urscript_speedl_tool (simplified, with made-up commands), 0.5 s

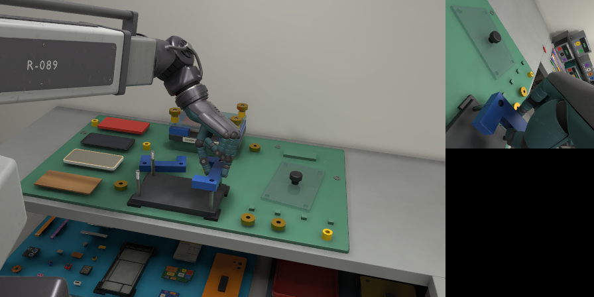R 11 450 749, -8 95 -31, 97 1 -23, 1, tips 15 32 122, 16 64 123, 7 33 70, -8 29 64, -17 31 56. Base. Camera 536, 3 47 88, 100 -5 0

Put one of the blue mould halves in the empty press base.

speedl(in_tool([0.003, 0.002, 0.010, 0.00, 0.00, 0.00]), a=5)
rq_move(255)
set_thumb([0.000, 0.000, 0.000])
set_index([0.000, 0.000, 0.000])
set_middle([0.000, 0.000, 0.000])
set_ring([0.000, 0.000, 0.000])
set_little([0.000, 0.000, 0.000])
set_base([0.000, 0.000, 0.000])
